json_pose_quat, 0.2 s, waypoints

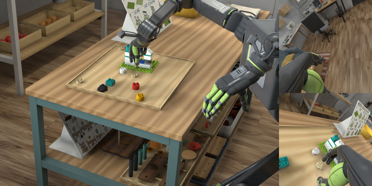R 475 -375 99, 3 -1 -100, 3 -100 1, 41, tips 15 18 124, 24 75 125, 6 75 125, -10 40 66, -22 39 60. L 357 354 293, 0 0 -100, -100 0 0, 96, tips 15 12 123, 21 -106 124, 4 -106 125, -13 -107 122, -28 -104 102. Base. Camera 817 1325 912, -19 -85 -49, -98 19 4
{"right": {"position": [0.475, -0.375, 0.099], "rotation": [0.004, 1.000, 0.016, 0.016], "gripper": 0.041, "thumb": [0.015, 0.018, 0.124], "index": [0.024, 0.075, 0.125], "middle": [0.006, 0.075, 0.125], "ring": [-0.010, 0.040, 0.066], "little": [-0.022, 0.039, 0.060]}, "left": {"position": [0.357, 0.354, 0.293], "rotation": [0.001, 0.708, -0.706, 0.000], "gripper": 0.096, "thumb": [0.015, 0.012, 0.123], "index": [0.021, -0.106, 0.124], "middle": [0.004, -0.106, 0.125], "ring": [-0.013, -0.107, 0.122], "little": [-0.028, -0.104, 0.102]}, "base": [0.000, 0.000, 0.000]}

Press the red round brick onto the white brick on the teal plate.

{"right": {"position": [0.477, -0.333, 0.080], "rotation": [0.003, 0.999, 0.051, 0.006], "gripper": 0.042, "thumb": [0.015, 0.019, 0.124], "little": [-0.022, 0.040, 0.059]}, "left": {"position": [0.358, 0.355, 0.293]}}
